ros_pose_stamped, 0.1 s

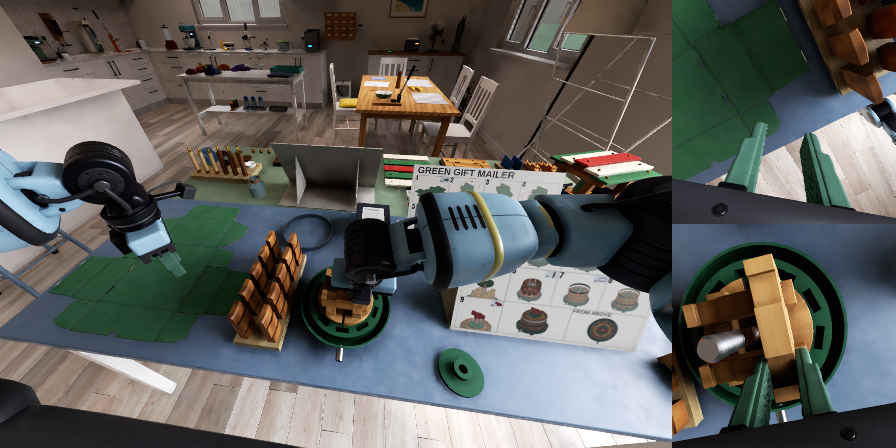R 452 -11 145, 27 0 -96, -1 -100 0, 21. L 423 366 220, 1 0 -100, -67 -74 0, 31. Base. Camera 184 10 585, 73 9 -67, 12 -99 0
right_pose: {position: {x: 0.4522, y: -0.0109, z: 0.1452}, orientation: {x: 0.991, y: -0.006, z: 0.136, w: 0.001}}
right_gripper: {position: 0.0211}
left_pose: {position: {x: 0.4232, y: 0.3663, z: 0.2202}, orientation: {x: 0.932, y: -0.362, z: 0.003, w: 0.001}}
left_gripper: {position: 0.0310}
base: {forward: 0.0000, left: 0.0000, turn_left: 0.000}

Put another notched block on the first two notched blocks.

right_pose: {position: {x: 0.4512, y: -0.0107, z: 0.1511}, orientation: {x: 0.991, y: -0.007, z: 0.135, w: 0.001}}
right_gripper: {position: 0.0091}
left_pose: {position: {x: 0.4231, y: 0.3662, z: 0.2203}, orientation: {x: 0.932, y: -0.362, z: 0.003, w: 0.001}}
